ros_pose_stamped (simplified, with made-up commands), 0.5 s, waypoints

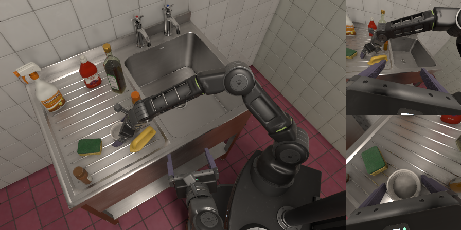R 707 -100 307, 50 8 -86, 15 -99 0, 110. L 376 -21 533, 40 -77 -50, -86 -50 7, 110. Camera 333 254 1265, 17 -47 -87, -93 -36 1
right_pose: {position: {x: 0.7072, y: -0.0996, z: 0.3074}, orientation: {x: -0.963, y: -0.073, z: -0.259, w: 0.021}}
right_gripper: {position: 0.1099}
left_pose: {position: {x: 0.3763, y: -0.0206, z: 0.5332}, orientation: {x: 0.758, y: -0.417, z: 0.417, w: 0.278}}
left_gripper: {position: 0.1100}

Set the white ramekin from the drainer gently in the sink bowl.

right_pose: {position: {x: 0.7073, y: -0.0997, z: 0.3074}, orientation: {x: -0.964, y: -0.070, z: -0.258, w: 0.019}}
right_gripper: {position: 0.0699}
left_pose: {position: {x: 0.3762, y: -0.0208, z: 0.5333}, orientation: {x: 0.758, y: -0.417, z: 0.418, w: 0.278}}
